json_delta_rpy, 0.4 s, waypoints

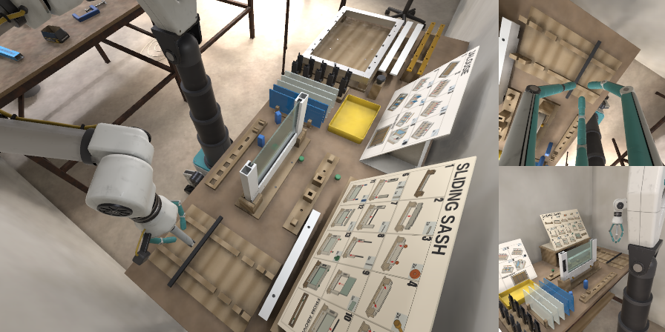R 342 -508 982, -1 0 -100, -100 7 1, 28, tips 0 -21 200, 18 10 200, -18 10 199. Base. Camera 610 -532 1590, -31 40 -86, 86 51 -7

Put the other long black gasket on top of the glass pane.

{"arm": {"position": {"x": -1.5, "y": -2.9, "z": -151.1}, "rotation": {"roll": -0.1, "pitch": -0.2, "yaw": 0.2}, "index": {"index_x": 0.0, "index_y": 0.1, "index_z": -0.1}, "middle": {"middle_x": 0.2, "middle_y": -0.3, "middle_z": -0.1}}, "base": {"forward": -0.1, "left": -0.1, "turn_left": 0.0}}
